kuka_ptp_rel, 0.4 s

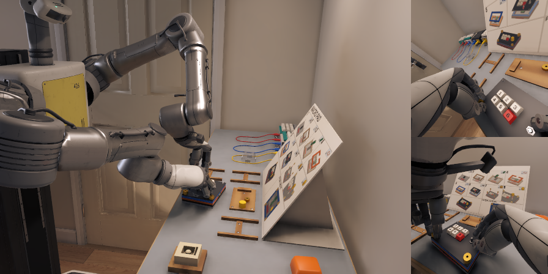R joints 75 65 -83 129 -159 44 -62, 551 -65 45, 16 58 -80, 97 7 24, 6, tips 17 40 134, 26 61 135, 7 63 135, -11 44 71. L joints 117 24 -118 97 -82 79 -29, 527 50 44, -1 -1 -100, -41 -91 1, 5, tips 17 -39 134, 25 -58 135, 7 -62 135, -11 -43 65. Torso joints 649. Base. Camera 708 -917 481, -16 94 -30, 98 18 2

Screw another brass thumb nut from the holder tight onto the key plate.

R: PTP_REL {A1 0.07, A2 -0.02, A3 -0.02, A4 -0.04, A5 0.09, A6 -0.02, A7 -0.03}
R: GRIP(30.6)
L: PTP_REL {A1 3.01, A2 8.14, A3 -1.34, A4 16.19, A5 -27.01, A6 -18.66, A7 -22.19}
L: GRIP(0.0)
L: SET_thumb({thumb_x -1.1, thumb_y -0.6, thumb_z 0.5})
L: SET_ring({ring_x 0.0, ring_y -1.2, ring_z -2.9})
